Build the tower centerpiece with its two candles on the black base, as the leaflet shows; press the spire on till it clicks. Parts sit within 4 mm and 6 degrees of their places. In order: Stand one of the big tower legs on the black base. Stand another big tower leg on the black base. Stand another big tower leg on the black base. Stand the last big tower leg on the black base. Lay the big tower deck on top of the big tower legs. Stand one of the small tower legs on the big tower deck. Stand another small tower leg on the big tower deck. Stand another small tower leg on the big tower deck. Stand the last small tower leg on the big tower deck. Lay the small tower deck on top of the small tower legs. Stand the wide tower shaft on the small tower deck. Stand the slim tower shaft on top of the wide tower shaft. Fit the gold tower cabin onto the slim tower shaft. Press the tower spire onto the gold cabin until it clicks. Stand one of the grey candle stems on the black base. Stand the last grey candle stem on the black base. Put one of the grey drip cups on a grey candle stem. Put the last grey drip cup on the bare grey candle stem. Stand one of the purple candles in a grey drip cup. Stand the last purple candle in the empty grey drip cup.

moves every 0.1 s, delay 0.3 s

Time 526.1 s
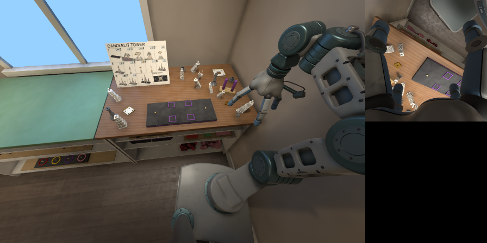C557 R577603338500600500401500511160t500407658i593500658m500593658r407500658e581547268 E506557

hold
R500497500
R500490500e500491500
R500482500e500482500
R500476500e501477500
R500474500e501477500
R500475500e500478500
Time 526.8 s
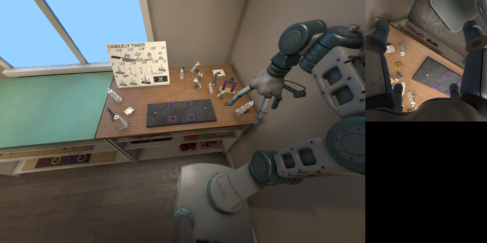C557 R577603338500600500401500511160t500407658i593500658m500593658r407500658e582548268 E506557

R500481500e498478500
R500489500e498486500
hold
hold
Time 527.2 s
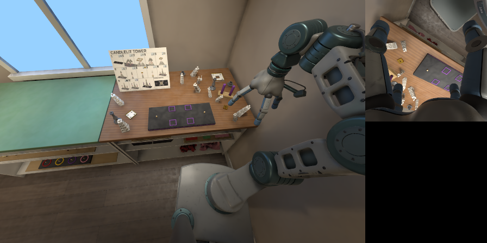C557 R577603338500600500401500511160t500407658i593500658m500593658r407500658e582547268 E506557

hold
hold
R500500500 B499500500
B491500500
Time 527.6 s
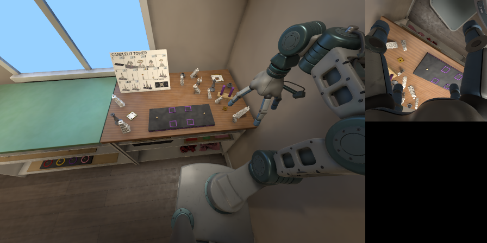C557 R577603338500600500401500511160t500407658i593500658m500593658r407500658e581547268 E506557

B478500500
B465500500
B454500500
B446500500
B443500500
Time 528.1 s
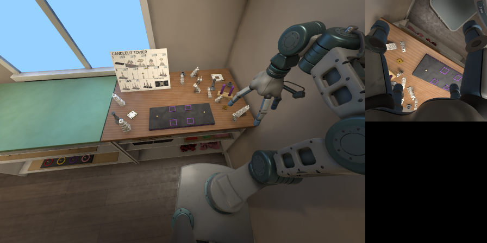C557 R577604338500600500401500511160t500407658i593500658m500593658r407500658e581547265 E506557

B443500500
B446500500
B453500500
B464500500
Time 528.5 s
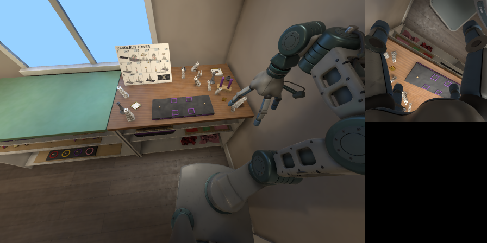C557 R577603338500600500401500511160t500407658i593500658m500593658r407500658e581547268 E506557

B477500500
hold
B503500507
B511500519
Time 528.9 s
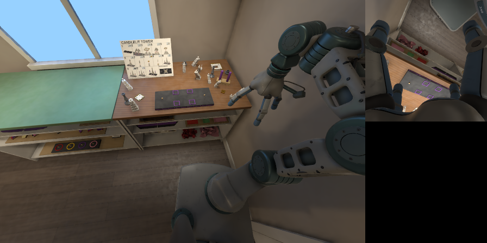C557 R577603338500600500401500511160t500407658i593500658m500593658r407500658e581547269 E506557

B518501533
R499500500 B525501545
B531502554
R499500501 B536502562
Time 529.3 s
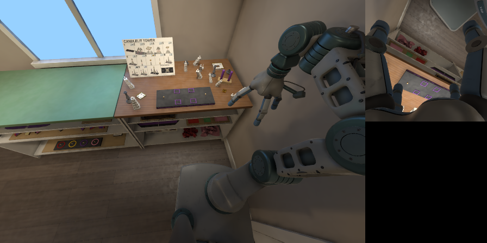C557 R577603338500600500401500511160t500407658i593500658m500593658r407500658e581547268 E506557

R499500501 B539502568
R499500501 B541503571
B541503574
B541503571
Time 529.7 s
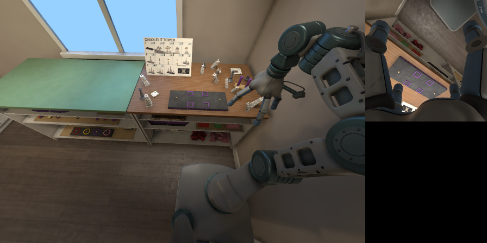C557 R577603338500600500401500511160t500407658i593500658m500593658r407500658e581547272 E506557

B539503567
B536502561
B531502553
B525501544
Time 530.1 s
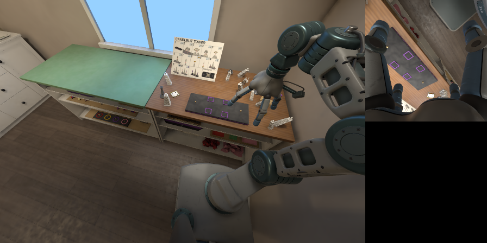C557 R577604338500600500401500511160t500407658i593500658m500593658r407500658e581547271 E506557

B519501533
B512501520
R501500499 B505501507
B505500493
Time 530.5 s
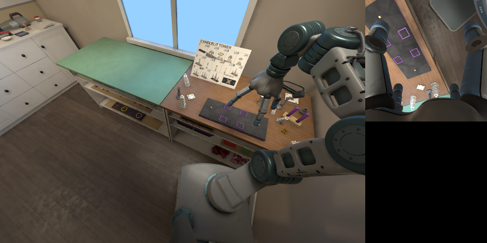C557 R577604338500600500401500511160t500407658i593500658m500593658r407500658e581547268 E506557

B512500477
R501501502 B521500461
R502501502 B528499446
B533498435
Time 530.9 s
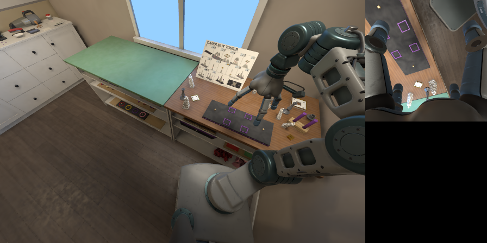C557 R577603338500600500401500511160t500407658i593500658m500593658r407500658e581547269 E506557

B535498430
B536498430
B535498433
B531498440
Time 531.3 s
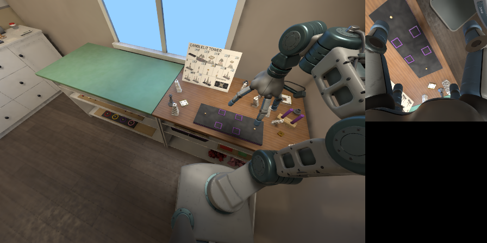C557 R578603338500600500401500511160t500407658i593500658m500593658r407500658e582547269 E506557

B525499452
B518499466
B509499482
R499499499
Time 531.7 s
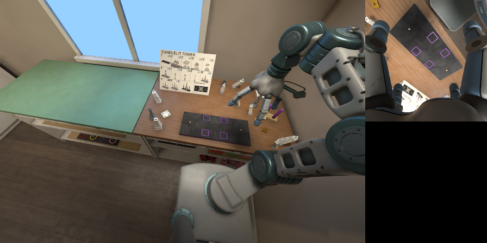C557 R577604338500600500401500511160t500407658i593500658m500593658r407500658e582547268 E506557

hold
R499499500
hold
hold
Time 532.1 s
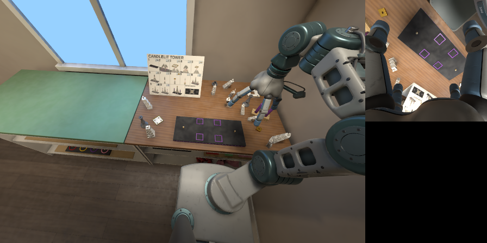C557 R577603338500600500401500511160t500407658i593500658m500593658r407500658e581547268 E506557

hold
hold
hold
B505500500
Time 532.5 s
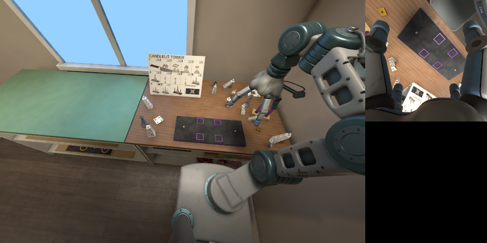C557 R577603338500600500401500511160t500407658i593500658m500593658r407500658e581547268 E506557

B518500500
B531500500
B535500501
B527500502
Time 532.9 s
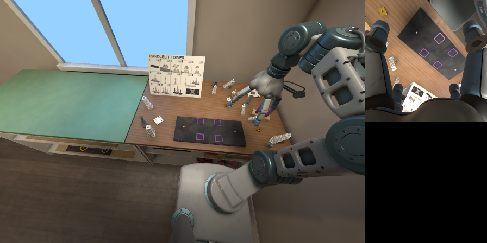C557 R577603338500600500401500511160t500407658i593500658m500593658r407500658e581547267 E506557

B513500502
hold
hold
hold
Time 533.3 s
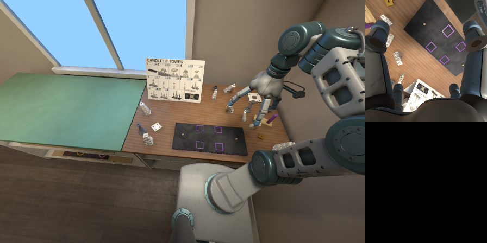C557 R577604338500600500401500511160t500407658i593500658m500593658r407500658e581547268 E506557

hold
B500500500 E496493
E487474
E478456
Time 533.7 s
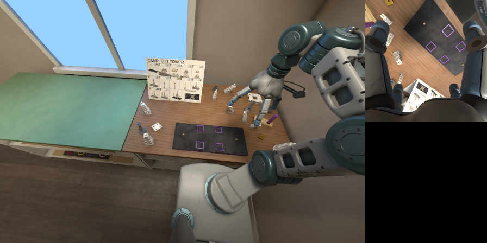C557 R577603338500600500401500511160t500407658i593500658m500593658r407500658e581547268 E506557

E475451
hold
hold
hold
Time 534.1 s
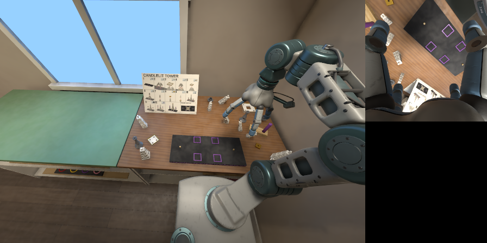C547 R568607342500600500400500502160t500407658i593500658m500593658r407500658e578550273 E501547

hold
hold
hold
hold
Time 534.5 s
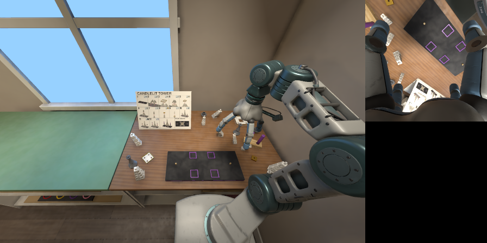C545 R566607343500600500400500500160t500407658i593500658m500593658r407500658e577551274 E500545

R501504506500501500500t500507500i493500500m500493500r507500500e485503501
R500508510t500512500i488500500m500488500r512500500e471506502
R497510511500501500500t500511500i489500500m500489500r511500500e472505504
R498513515500503500500t500511499i489500499m500489499r511500499e482501512
R501522525500506500500t500511500i489500500m500489500r511500500e490497523
R500531535500508499500t500511500i489500500m500489500r511500500
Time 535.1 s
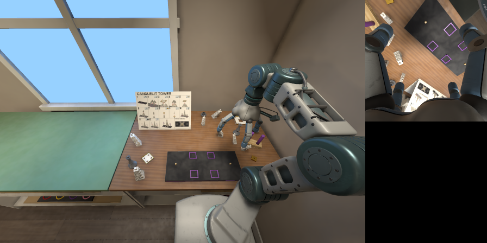C545 R566611347499600500400499502144t500419658i582500658m500582658r418500658e570552275 E500545

R499535538500508499500t500512500i488500500m500489500r511500500
R500536538501508499500t500511500i489500500m500489500r511500500
R501536539501508499500t500512500i489500500m500489500r511500500
R500536540501509500500t500512500i489500500m500489500r511500500
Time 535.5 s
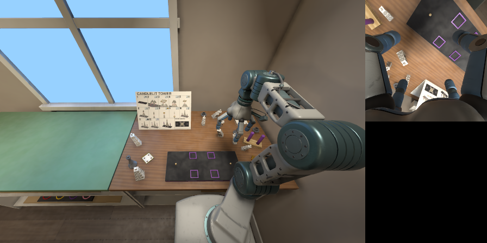C545 R566623360500600499401500512120t500431658i571500658m500571658r429500658e566551288 E500545

R499535541501509500500t500512500i489500500m500489500r511500500
R500534540501508500500t500512500i488500500m500489500r511500500
R500533539502508499500t500512500i488500500m500488500r512500500
R500529534502507499500t500512500i488500500m500488500r512500500
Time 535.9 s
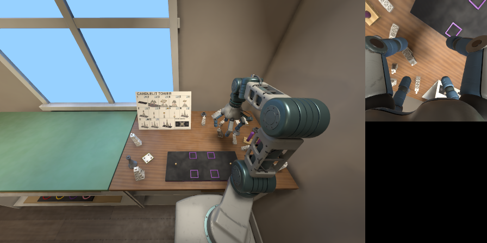C545 R566638377499600499403500524092t500446658i558500658m500558658r442500658e564552308 E500545

R499525528501506500500t500513500i487500500m500487500r513500500
R500520521501504500500t500513500i487500500m500487500r513500500
R500516513501503500500t500513500i487500500m500487500r513500500
R500510506t500506500i487500500m500487500r513500500
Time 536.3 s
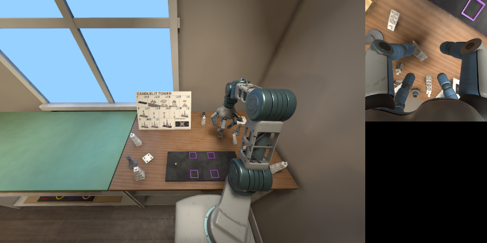C545 R566650391500600499406500534064t500461658i544500658m500544658r456500658e563558325 E500545

R500504502t500502499i497500499m500494499r506500499
Rt500513494i481500492m500481492r519500492
Rt500502499i497500499m500497499r503500499
Rt500511495i481500492m500482492r518500492
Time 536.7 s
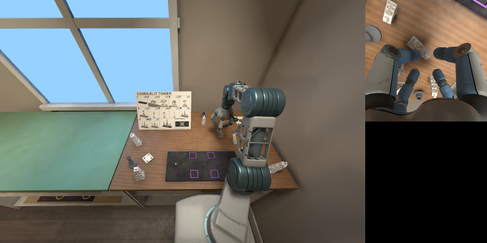C545 R566655395500600499407500536039t500472658i530500658m500530658r470500658e563560329 E500545

Rt500518491i471500483m500471483r529500483
R500502500t500523487i466500477m500466477r534500477
R500508500t500489506i514500508m500514508r486500508
R500513500
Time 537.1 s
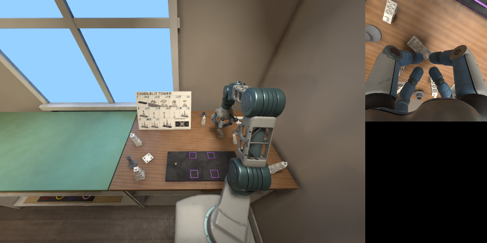C545 R566655395500600500407500536003t500488650i509500649m500510649r491500649e563560329 E500545

R500515500t500486506i516500508m500515507r484500508
R500514500t500494502m500508503
R500512499
R500508500
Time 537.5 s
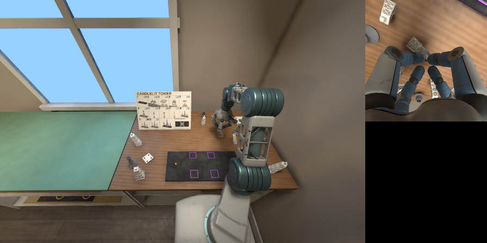C545 R566660395500600500407500536027t500476657i522500657m500523657r478500657e563561331 E500545

R500504500
hold
hold
Rt500504500i495500500m500496500r505500500
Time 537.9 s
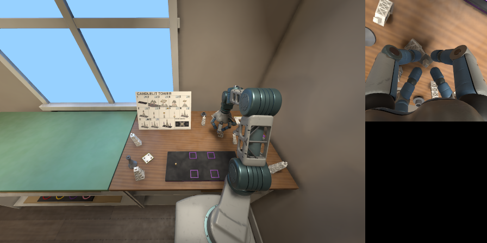C545 R566664395500600500407500536032t500474657i525500657m500525657r475500657e563562333 E500545

hold
Rt500505500i495500500m500495500r505500500
Rt500505500i495500500m500495500r505500500
Rt500505500i495500500m500495500r505500500
Rt500505500i495500500m500495500r505500500
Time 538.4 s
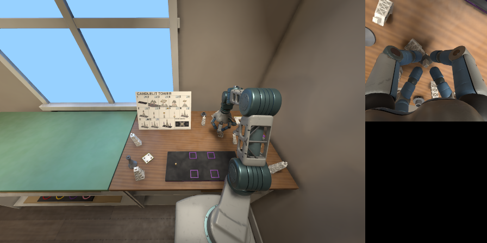C545 R566664395500600500407500536026t500478657i522500657m500522657r478500657e563562333 E500545

Rt500505500i495500500m500495500r505500500
Rt500505500i495500500m500495500r505500500
Rt500505500i495500500m500495500r505500500
Rt500505500i495500500m500495500r505500500
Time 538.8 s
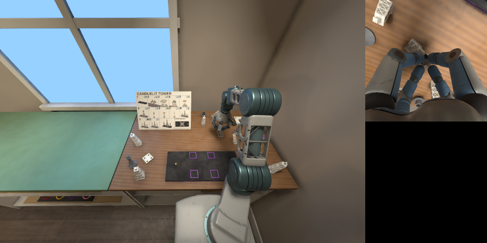C545 R566664395500600500407500536014t500484657i516500658m500517657r484500657e563562333 E500545

Rt500501500i499500500m500499500r501500500
Rt500512492i480500488m500481488r520500488
Rt500525481i462500469m500463470r538500469
Rt500534471i452500451m500452452r548500451
